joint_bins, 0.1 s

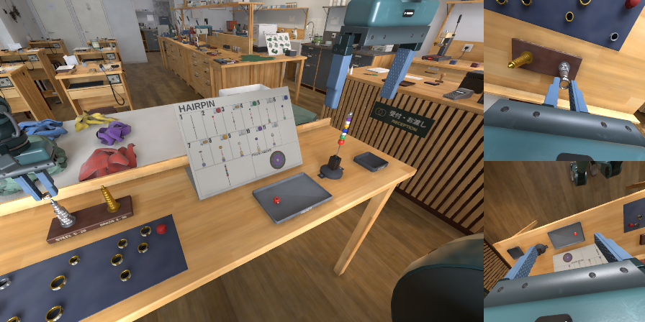R joints -6 128 33 102 -47 102 -150, 348 -332 371, 0 0 -100, 0 100 0, 110. L joints 103 32 -111 56 -73 85 -150, 605 283 131, 0 0 -100, -15 99 0, 19. Torso joints 385. Base. Camera 111 -31 476, 76 -29 -59, -36 -93 0

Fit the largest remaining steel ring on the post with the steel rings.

128 128 128 128 128 128 128 255 128 128 128 128 128 128 128 25 128 128 128 128
